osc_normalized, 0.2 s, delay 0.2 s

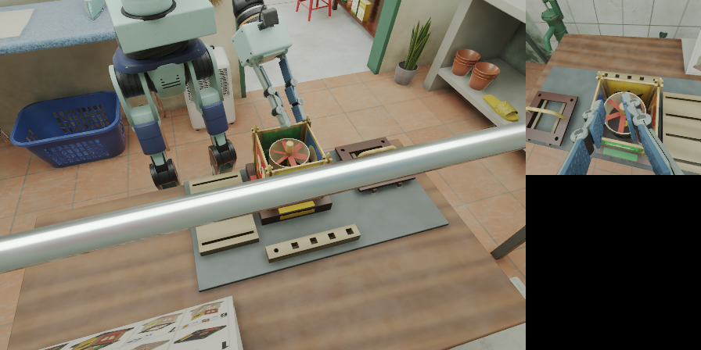R 553 167 1026, 71 9 -70, 21 -97 9, 28. Camera 978 -85 1434, -58 26 -77, 42 91 -1

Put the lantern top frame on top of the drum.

[0.017, 0.182, -0.046, -0.047, -0.027, 0.219, 0.59]
